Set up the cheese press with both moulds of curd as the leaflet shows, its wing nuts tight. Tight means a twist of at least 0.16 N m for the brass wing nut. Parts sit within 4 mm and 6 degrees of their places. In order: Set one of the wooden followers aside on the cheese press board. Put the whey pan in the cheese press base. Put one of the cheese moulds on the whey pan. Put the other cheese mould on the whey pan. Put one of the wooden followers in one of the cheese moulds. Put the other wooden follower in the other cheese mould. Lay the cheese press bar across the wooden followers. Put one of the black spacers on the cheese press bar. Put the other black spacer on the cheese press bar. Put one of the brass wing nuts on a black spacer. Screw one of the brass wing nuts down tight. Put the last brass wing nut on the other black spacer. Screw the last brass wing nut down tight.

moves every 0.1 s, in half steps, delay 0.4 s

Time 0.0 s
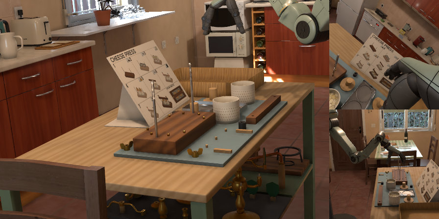C515 R547564758500600500407500538115t519487648i527625649m505626650r484626645e613560694

hold
B500500501
B500500505
B500500511
B500500517
B500500522
R499500498 B500500527
R499500498 B500500532
R499500498 B500500537
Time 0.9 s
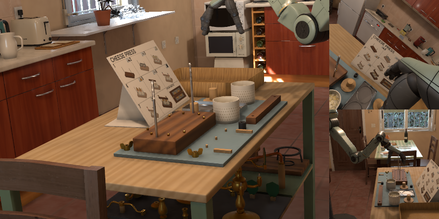C515 R545564756500600500407500536115t519487648i527625649m505626650r484626645e612560693

B500500542
B500500546
R499500498 B500500549
B500500552
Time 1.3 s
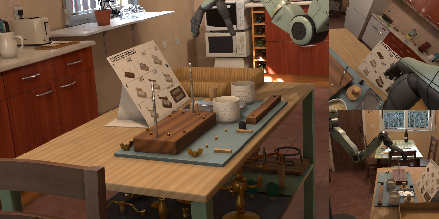C515 R535564745500600500404500529115t519487648i527625649m505626650r484626645e607560688

B500500556
B500500560
B500500562
R501498497 B500500564
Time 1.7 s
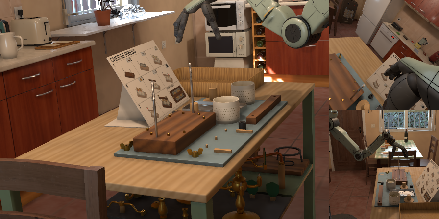C515 R520564725500600500401500515115t519487648i527625649m505626650r484626645e599560679

B500500566
B500500567
R500500500 B500500568
B500500570
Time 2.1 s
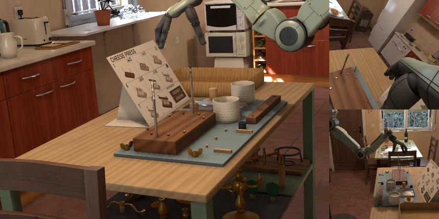C515 R504564697500600500400500497115t519487648i527625649m505626650r484626645e591560665

B500500570
B500500569
B500500568
B500500568
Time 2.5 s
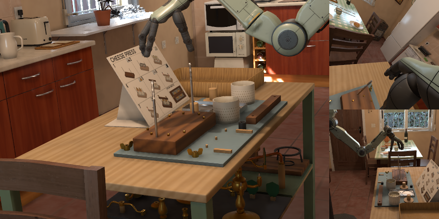C515 R494564661500600500403500476115t519487648i527625649m505626650r484626645e585560648

B500500566
B500500563
B500500561
B500500559
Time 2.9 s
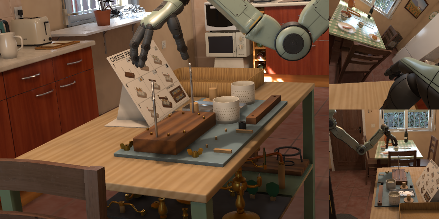C515 R491564623500600500410500456115t519487648i527625649m505626650r484626645e582560630

B500500556
B500500553
B500500549
B500500544
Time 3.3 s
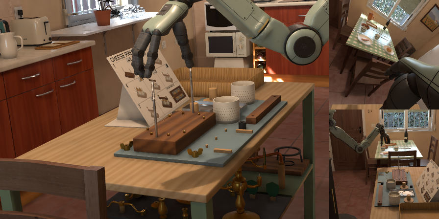C515 R495564588500600500421500439115t519487648i527625649m505626650r484626645e583560613

R499500502 B500500540
B500500536
B500500531
B500500526
